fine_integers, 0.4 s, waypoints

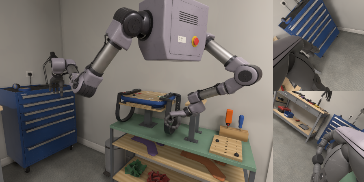R 106 -131 876, 16 36 -92, 72 59 36, 10, tips 15 27 108, 22 61 109, 5 44 68, -12 41 61, -27 39 55. L 592 424 1066, 0 0 -100, -100 0 0, 96, tips 15 12 123, 26 -105 124, 5 -106 125, -16 -106 122, -40 -102 103. Base. Camera -519 555 1263, 81 -55 -17, -56 -83 2
10588,-13094,87579,12690,28032,6271,1029,1514,2739,10821,2217,6126,10947,500,4412,6843,-1152,4117,6066,-2732,3852,5519,59219,42384,106564,-22222,22197,-15,9600,1504,1200,12308,2592,-10544,12443,500,-10620,12530,-1612,-10637,12167,-3973,-10203,10318,0,0,0

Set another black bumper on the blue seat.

21243,-9334,97604,10978,29870,7032,0,1561,3015,10738,2220,5846,10837,500,4368,6878,-1136,4071,6135,-2701,3786,5579,59234,42405,106582,-22223,22200,-12,9600,1500,1194,12310,2592,-10540,12445,500,-10616,12531,-1612,-10637,12167,-3972,-10201,10319,2,3,1
